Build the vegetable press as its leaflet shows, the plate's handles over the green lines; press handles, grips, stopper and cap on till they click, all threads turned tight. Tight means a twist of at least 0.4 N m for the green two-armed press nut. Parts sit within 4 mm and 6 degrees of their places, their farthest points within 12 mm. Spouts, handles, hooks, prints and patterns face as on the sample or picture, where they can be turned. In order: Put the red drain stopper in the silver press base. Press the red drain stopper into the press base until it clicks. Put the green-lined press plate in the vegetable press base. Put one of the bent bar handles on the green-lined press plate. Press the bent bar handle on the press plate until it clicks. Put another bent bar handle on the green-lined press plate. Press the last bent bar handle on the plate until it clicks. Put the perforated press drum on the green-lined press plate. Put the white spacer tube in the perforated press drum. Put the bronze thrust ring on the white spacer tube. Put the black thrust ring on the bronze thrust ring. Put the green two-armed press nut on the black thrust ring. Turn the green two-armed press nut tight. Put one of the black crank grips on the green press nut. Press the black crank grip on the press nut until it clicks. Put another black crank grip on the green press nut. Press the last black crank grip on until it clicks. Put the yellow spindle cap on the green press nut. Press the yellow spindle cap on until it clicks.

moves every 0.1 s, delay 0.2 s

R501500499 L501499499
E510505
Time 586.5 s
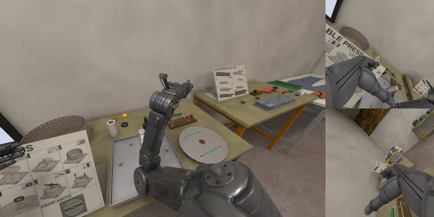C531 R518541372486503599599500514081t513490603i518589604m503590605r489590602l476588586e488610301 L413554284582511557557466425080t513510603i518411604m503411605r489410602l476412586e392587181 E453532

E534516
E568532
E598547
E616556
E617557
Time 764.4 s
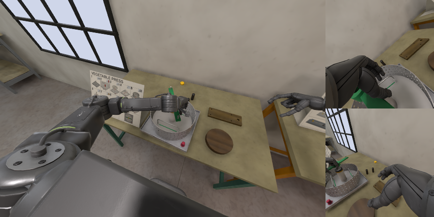C551 R623591323436577498496500600063t513502604i520577606m505577605r492534556l482533550e626561232 L527622344519598511452519414030t513496604i520451605m505456605r492466556l482467550e432587316 E521552

L436501515i500505500
L443501534t500494500i500501500m500502499
L457501552t500488500i499501499m499506497r500500499l500500499e473475493
L475501562t501484499i499503498m500506497r500500497l501500498e495481505
L498500565t501484499i499506498e518492516
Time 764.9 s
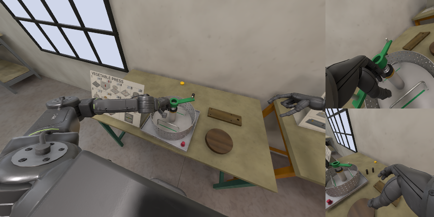C551 R623591324436577498496500600063t513502604i520577606m505577605r492534556l482533550e626561233 L503623346519598510452518414024t513494604i520457605m505459605r492466556l482467550e410580308 E521552

L519500561t500495500i501501501m500497501r500500501l500500501
L540499550t499495501
L554499536t499496501m500496502
L563500515t499493501
L566500495t500492500
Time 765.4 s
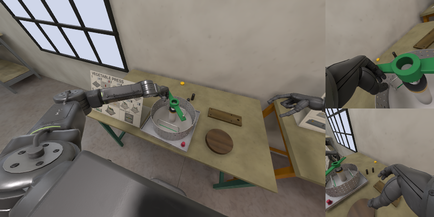C551 R623591324436577498496500600063t513502604i520577606m505577605r492534556l482533550e626561232 L505624369519598509452517414006t513480604i519461604m505461604r492466555l482467549e416577313 E521552

L561500472t500492499e548513509
L550500454t500492499
L532500440t502494500
L513501433t503496501
L489500435t501496500
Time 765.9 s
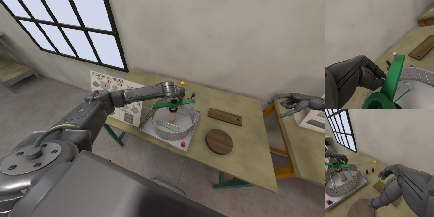C551 R623591323436577498496500600063t513502604i520577606m505577605r492534556l482533550e626561231 L529624367519598509452518414000t510469604i520459605m505458605r492466555l482467550e436582319 E521552

L469500441t501495498i499502499m500503499e467506487
L450501456t501493497i499503499m500504498r500500498l501500499e452498485
L439501472t502490496i498505498m499506497l501500498e442489482
L434501494t501492497i499504498m499504497r500500497e439481480
L435501513t500497499i500502499m500502499l500500498e443474480
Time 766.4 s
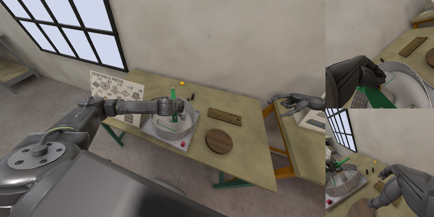C551 R623591323436577498496500600063t513502604i520577606m505577605r492534556l482533550e626561232 L523625342520598510452519414000t512465604i520459605m506458605r492466555l482467549e428587315 E521552

L443502534t501496499m500504498r500500498l500500498e456473485
L455501550t502491496i499505498m499506497r500500498l500500498e473476492
L476501561t502489496i498505498m499506497r500500498l500500498e496485504
L497500565r500500498
L520500560r500500498l500499498
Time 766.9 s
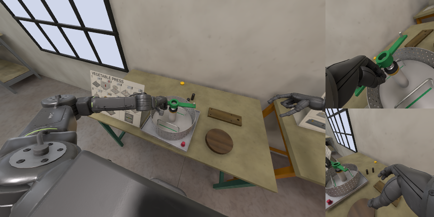C551 R623591324436577498496500600063t513502604i520577606m505577605r492534556l482533550e626561232 L501625351519598509452518414000t513464604i520459605m505459605r492466551l482467546e408578308 E521552

L539499551r500499498
L554500534t501494498i499504499m500503499r500499498l500499498
L563500516t501497499i500501500m500501499l500499499
L565500493t501498499i500501499m500501499r500499500l500500501e556512515
L561499474r500500502e548512509
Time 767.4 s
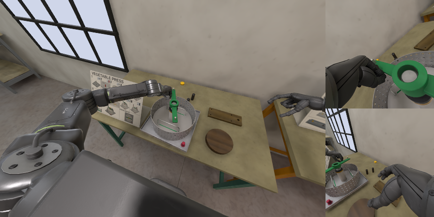C551 R623591323436577498496500600063t513502604i520577606m505577605r492534556l482533550e626561232 L512626372519598509452517414000t513464604i520459605m505459605r492465548l482466543e421578315 E521552

L547499462l501501502e535511504
L533499458t501494498
L518500462t502489497i499503499m500505498
L508500471t502488496m499505497r499499499l500499499
L502500482r500499498
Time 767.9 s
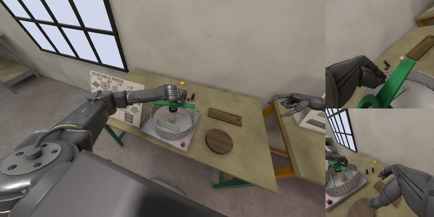C551 R623591323436577498496500600063t513502604i520577606m505577605r492534556l482533550e626561232 L532626362519598510452518414000t512465604i520461605m505459605r492465550l482466545e438583319 E521552

Lt502490496l500499498
Li498504498r500499498
Lt501494498i499503499m501503499r500499498l500500498
Lt501498500i499501500m501501500r500500499l500500499
Lt501499499r500501501l500500501
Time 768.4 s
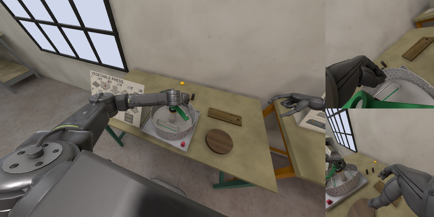C551 R623591323436577498496500600063t513502604i520577606m505577605r492534556l482533550e626561232 L534626357519598510452518414000t512463604i520460605m504459604r492464548l482465544e439585319 E521552

Li500501499r500501503l500501503
Lm499501499r500501503
hold
L498500500m500501499
hold
hold
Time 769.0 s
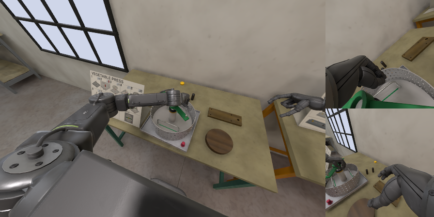C551 R623591323436577498496500600063t513502604i520577606m505577605r492534556l482533550e626561232 L534626357519598510452518414000t512466604i520461605m505459605r492465550l482466545e439585319 E521552

L498499499t501497499
hold
Lm500502499
L498498494i500499500
L496495484
L491494472
L483496463
L470498460e470501491
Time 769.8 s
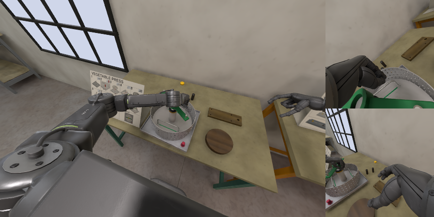C551 R623591323436577498496500600063t513502604i520577606m505577605r492534556l482533550e626561232 L533626354519598510452518414000t512466604i520461605m505459605r492465550l482466545e438585318 E521552

L453501462e455497486
L439502473t500497499m499503499r500500501l501500501e443489482
L431502490t500498499m499502499r499500500l501500500e437482478
L433501512t500498499i501499500e442475479
L441502534t501494498i500501500m500505498e454472484
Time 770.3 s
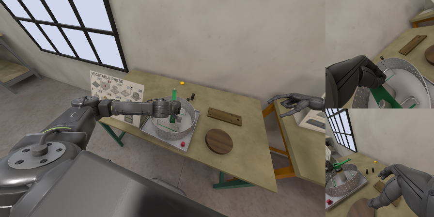C551 R623591323436577498496500600063t513502604i520577606m505577605r492534556l482533550e625561232 L520625341519598510452518414000t512465604i520460605m505459605r492465550l482466546e423585313 E521552

L456502551t502489496i499503498m500506497r500499499l500499499
L476501563r500499498l500499498
L499500566
L522499563i498504499r500499498
L542499550r500499498l500500499
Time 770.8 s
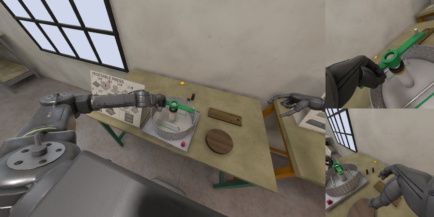C551 R623591324436577498496500600063t513502604i520577606m505577605r492534556l482533550e626561232 L500626354519598509452518414000t512464603i520460605m505459605r491465550l482466545e408576308 E521552

L558500533t500499500i499501500m500501500e561509527
L566500511r500501500l501500500
L567500489r500501502l501500502
L559499466m499501499l501501502
L546499448r500500502
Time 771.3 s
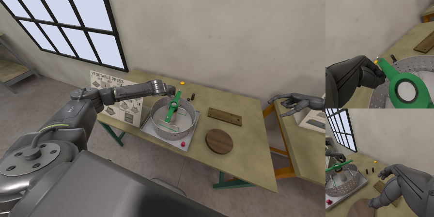C551 R623591323436577498496500600063t513502604i520577606m505577605r492534556l482533550e626561232 L518627373519598509452517414000t512465604i520459605m505459605r491464548l482465543e426578318 E521552

L525499436e512515496
L503501431t502494498i499503499m500504498l500500501e494513492
L479501435t502490496i499505498m500506497r500500499l500499500e475509489
L458501445r500500498l500499499
L443501463i498505498l500500498
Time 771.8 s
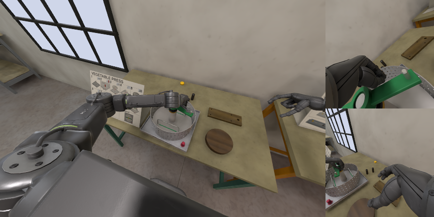C551 R623591323436577498496500600063t513502604i520577606m505577605r492534556l482533550e626561232 L531627351519598510452518414000t512464603i520459605m505458605r492465550l482466546e436585318 E521552

L433502483t501492497r500499498l500500498
L432502505i497507497m500507497
L437502526i498505498m500506497l500499499e449471482
L451501545
L469501560m499505497
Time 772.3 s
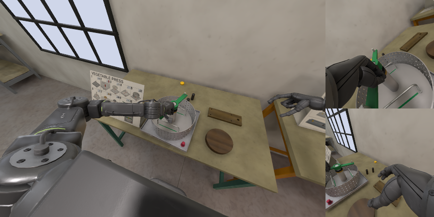C551 R623591323436577498496500600063t513502604i520577606m505577605r492534556l482533550e626561232 L509627342520598510452518414000t512463603i519459605m505459605r492464547l482466543e415583310 E521552

L492500566
L515500566
L536500555
L554499539t501499500i500502499m500501499r500500499e559508528
L564499517r500500501l501501501e562510523
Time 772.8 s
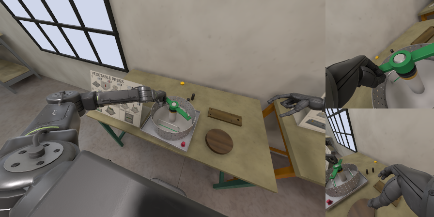C551 R623591324436577498496500600063t513502604i520577606m505577605r492534556l482533550e626561232 L502628366519598509452517414000t512463603i519459605m505459605r492464547l481465543e412576311 E521552

L568499495i501500500r500501502l501501502e559512517
L563499473t500499499m499501499r500501503e549514509
L551500453l500500502e536516502
L532500439l500500501e518517496
L511501431t501497499i499502499m500503499r500500501e499516492
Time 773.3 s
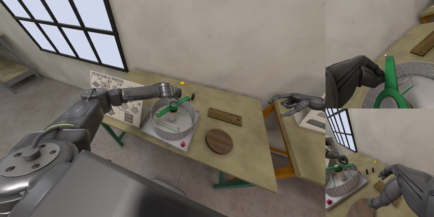C551 R623591323436577498496500600063t513502604i520577606m505577605r492534556l482533550e626561232 L526628369519598509452517414000t512464603i521459605m505458605r492465549l482466545e433580319 E521552

L487501433t502493498i498505498m500505498e480513489
L465501441t502491497i498505498m500506497r500500499l500500499e463507486
L447501457i498505498r500500498l500499498e449499482
L435502476e439489479
L431502499i498508497m500507497r500499498e438479479
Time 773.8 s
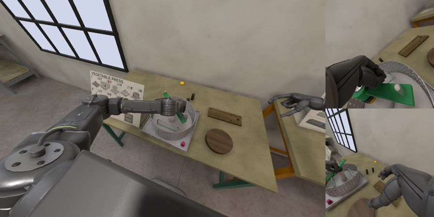C551 R623591323436577498496500600063t513502604i520577606m505577605r492534556l482533550e626561232 L526629344520598510452519414000t513461603i520458605m504459605r492465550l482466545e432586317 E521552

L434502520i498506498m500506497l500500499e445473481
L446501540
L463500556
L485500565
L508500567
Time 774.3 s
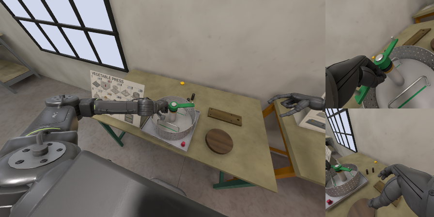C551 R623591324436577498496500600063t513502604i520577606m505577605r492534556l482533550e626561232 L502630348519598510452518414000t513462603i520459605m504460605r492464548l481465543e410579309 E521552

L531500558e544502526
L549500545t500499500i499502499m501500500r499500499
L561499525r500500501l501500501
L568499503t501499499i500499500r500501502l501501502
L563499483t500499499m499501499
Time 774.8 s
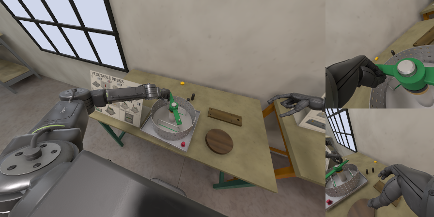C551 R623591324436577498496500600063t513502604i520577606m505577605r492534556l482533550e626561232 L509631372519598509452517414000t512463604i520460605m505459605r491464547l481465543e419577315 E521552

L552499467i501499500r500501502l500501502e539513505
L537500462
L522500465
L511500474
L504499485
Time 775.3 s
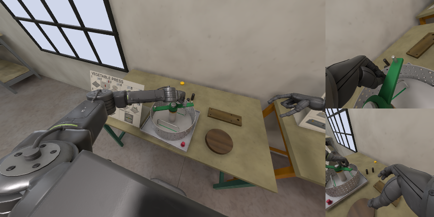C551 R623591323436577498496500600063t513502604i520577606m505577605r492534556l482533550e626561232 L530631366519598509452518414000t511464603i520461605m504459605r492465550l482466545e437582320 E521552

L501499493
Li501498501m500501500
L499500498m500501500
hold
hold
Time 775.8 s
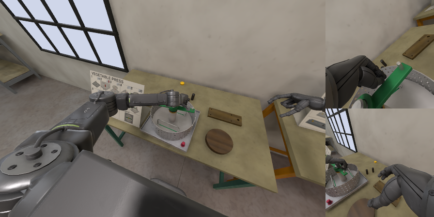C551 R623591323436577498496500600063t513502604i520577606m505577605r492534556l482533550e626561232 L534631359519598510452518414000t512464603i521459605m504459605r492465550l482466546e439584319 E521552

Lm500501499
L499500498
L499500496i499501499
L500500493
L500500492t500499499i499502499r500500501
L500500491t500501500i499501500
L499500491
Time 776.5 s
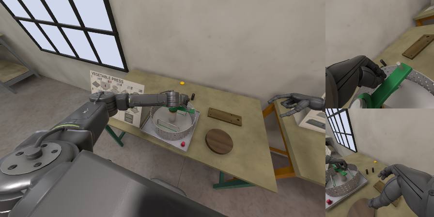C551 R623591323436577498496500600063t513502604i520577606m505577605r492534556l482533550e626561232 L534631359519598510452518414000t512463603i521458605m504458605r492465550l482466546e439584319 E521552

L498500491t500498499i499503499m500503499
L498500491t501495497i498506497m500505497r500500498l500499499
L499499499l500499498
L499500501m500505497
Li499504499r500499498l500499498
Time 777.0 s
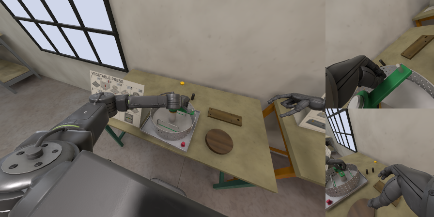C551 R623591323436577498496500600063t513502604i520577606m505577605r492534556l482533550e626561231 L534631355519598510452518414000t512460601i520459605m504457605r492465551l482466546e439585318 E521552

Lm500504498
hold
Lt500496498r500499499
Lt500499499i499502499m500503499r499499498l500500499
L499500498t499504501i500499500m501500500r499500500l501500500
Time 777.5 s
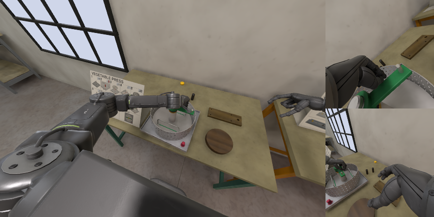C551 R623591323436577498496500600063t513502604i520577606m505577605r492534556l482533550e626561232 L534631356519598509452518414000t512461601i521459605m503458605r492464548l481465543e439585319 E521552

L499500496r500501502l501501502
L498500494t499500500i499502499m501502499r500501503l501501503
L498500492t500496499i499505499m500505498r500500501l500501501
L498500491r500500499
L498501491r500499498l500499499
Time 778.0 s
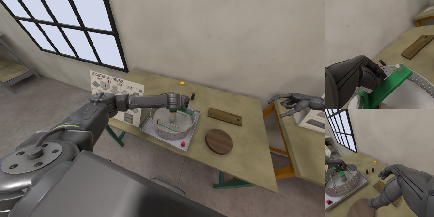C551 R623591323436577498496500600063t513502604i520577606m505577605r492534556l482533550e626561232 L534631356519598510452518414000t512461600i521458605m504457605r491465549l482466544e439585318 E521552

L498501491l500499499
L498501491
L498502492r500500499l500500499
L498502494i497506498m500508497
Lt500501501
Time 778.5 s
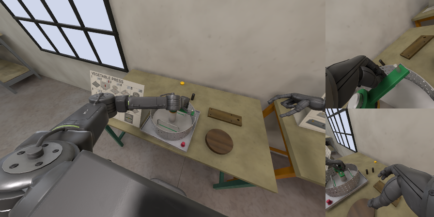C551 R623591323436577498496500600063t513502604i520577606m505577605r492534556l482533550e626561231 L534630353519598510452518414000t512456599i522459605m503457606r491464548l482465543e438585318 E521552

Li497507497m501508496
Lt501501501i497507497
hold
Lt501501501
L498501494
L498501493
L498501492
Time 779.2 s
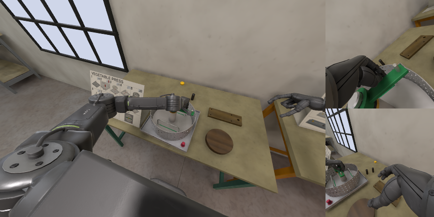C551 R623591323436577498496500600063t513502604i520577606m505577605r492534556l482533550e626561231 L534631353519598510452518414000t513454599i522459605m503460605r492464547l481465543e438586318 E521552

L498501492
L498501493
hold
hold
L500500501
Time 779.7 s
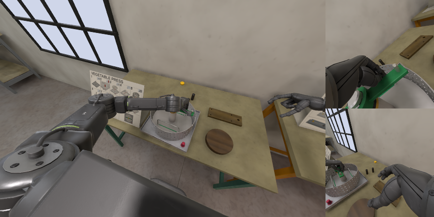C551 R623591323436577498496500600063t513502604i520577606m505577605r492534556l482533550e626561231 L533630352519598510452518414000t513453599i522458605m503459605r492464547l481465543e437586317 E521552

L501496507
L501483507
L500468506t501500501i496507497m501506497
L499460503i497503499m501503498e500480509
L499460501e500480509
L499472500
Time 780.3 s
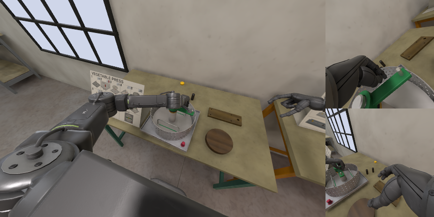C551 R623591323436577498496500600063t513502604i520577606m505577605r492534556l482533550e626561232 L534626354519598510452518414000t513456600i521461604m504461604r492464547l481465543e438584319 E521552

Li498505498
L498494499
Lt500502501i498504498m500502498r500499499
Lt499506502i500501500m501500500r500500501l501500501
Lr500501502l501501502
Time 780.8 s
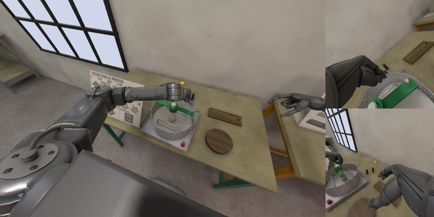C551 R623591323436577498496500600063t513502604i520577606m505577605r492534556l482533550e626561232 L534616355519598510452518414000t513456601i520459605m504461605r492464547l481465543e438578321 E521552

L499493499t499507502m500501500r500501503
L499481499t498506501i500501500m499500500r500501502l500501502
L499465499t497506501
L498450500r500500501
L498445499t498506501r500500501e503473509
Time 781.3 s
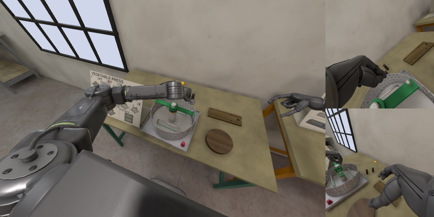C551 R623591323436577498496500600063t513502604i520577606m505577605r492534556l482533550e626561232 L534612355519598510452518414000t513457600i521459605m504461605r492465550l482466545e438578322 E521552

L498449499i501499500e504470509
L499462499t497506501l501500501e502474507
L499478499
L499490499
hold
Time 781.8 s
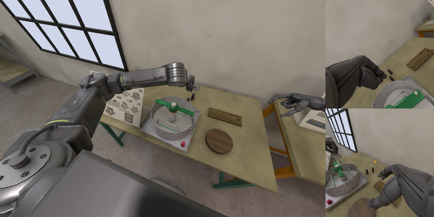C551 R623591323436577498496500600063t513502604i520577606m505577605r492534556l482533550e626561232 L534594355519598510452518414000t513459599i521460605m504461604r492465551l482466546e438568325 E521552

Lm500498501
Li502497501
Lt496505501
Lt496506501i502497501 B503504495
B508512487
B515520477
B521528468
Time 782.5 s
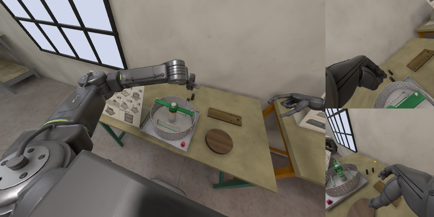C551 R623591323436577498496500600063t513502604i520577606m505577605r492534556l482533550e626561232 L534592355519598510452518414000t513459599i522459605m504462604r492465551l482466546e438566326 E521552

B527535460
B531541453
B535545447
Li499500500 B539549442
B541552439
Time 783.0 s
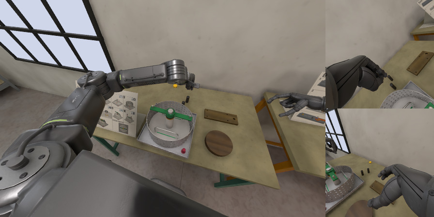C551 R623591324436577498496500600063t513502604i520577606m505577605r492534556l482533550e626561233 L534592355519598510452518414000t513460598i523457606m504462604r492465551l482466546e438566326 E521552

B542553437
Lt496504502i500501500 B542553437
B541552438
B539549442
Li499501500 B536545446
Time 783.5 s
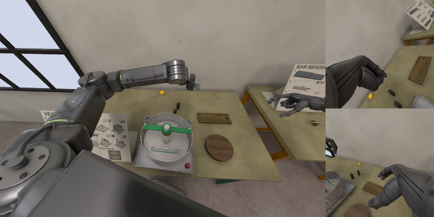C551 R623591324436577498496500600063t513502604i520577606m505577605r492534556l482533550e626561232 L534592355519598509452518414000t513461599i523458606m504462604r492465551l482466546e439566325 E521552

B532541452
B528536458
B522529466
B516521475
B510514484
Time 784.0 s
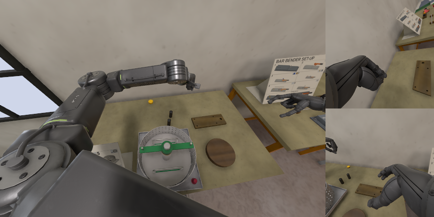C551 R623591323436577498496500600063t513502604i520577606m505577605r492534556l482533550e625561231 L534592354519598509452518414000t513461599i522458606m504462604r492465551l482466546e439566327 E521552

hold
hold
hold
hold
hold
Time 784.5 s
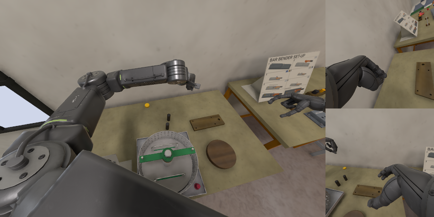C552 R623591323436577498496500600063t513502604i520577606m505577605r492534556l482533550e627561231 L534592354519598509452518414000t513461599i522458606m504462604r492465551l482466546e439566324 E521552

Lt496504501
hold
Li499501499
hold
hold
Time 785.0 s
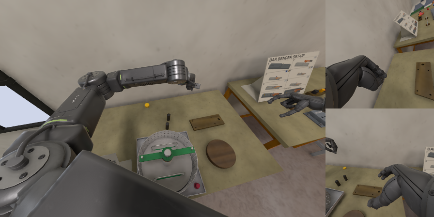C551 R623591323436577498496500600063t513502604i520577606m505577605r492534556l482533550e626561232 L534592355519598509452518414000t513461599i522458606m504462604r492465551l482466546e439566325 E521552

hold
hold
R485506502500498499500t500503500i500499500m500497500 L486501505498501498500t496504501i501500500
R472513505501496498500t500509500i500493500m500492500 L472502511495501495500t495511502i502494502m500490503r500501501l500500501
R456521508501494498500t500512500i500490500m500488500 L455503518491502492500t495523503i503483504m499478504r500500502l500501502
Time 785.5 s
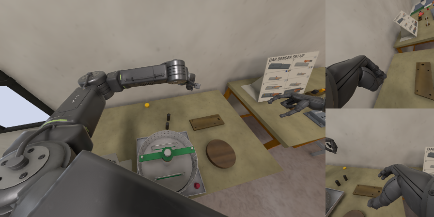C551 R623591323436577498496500600063t513502604i520577606m505577605r492534556l482533550e626561232 L534592355519598510452518414000t513461599i521459605m504463604r492465551l482466546e438566325 E521552

R446524511501493497500t500505500i500490500m500493500 L443504523489503490500t495530502i502475502m499471503r500499503l500501503
R440528512501493497500t500504500i500497500m500495500 L437504526488503489500t499522501i499478500m501478500r500500503l500501503
R439529513501492497500t500501500m500499500e494511515 L435505528488503489500i498489499
R439531512501492497500t500508499i500497499m500495499r500500499 L434505528488502489500t502504501i498493498l500500501
R440531512501492497500t500502500i500498500m500499500r499500500 L434504529488503489500t502500501i498496498r500501501
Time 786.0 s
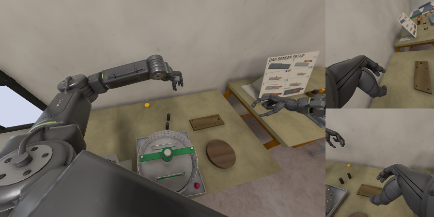C551 R610598326439579494489499599043t513511604i520566606m505567605r492534556l482533550e625565233 L520594360528596499451514414031t508484602i524442609m503439607r492465553l482467549e421567319 E521552

R440531512501492497500t500507499i500495499m500496499r500500499 L435505528487503489500t502499501m500500499
R440531512501492497500t500498500i500499500m500501500r500500501 L435505528487503488500i499499499
R439530513501492497500i500501500r501500500 L435505528488502488500t501499501e485501488
R439530513502492497500 L437505527488503489500e493503493
R439530512502492497500i500501500 L445504523490503490500e500504499
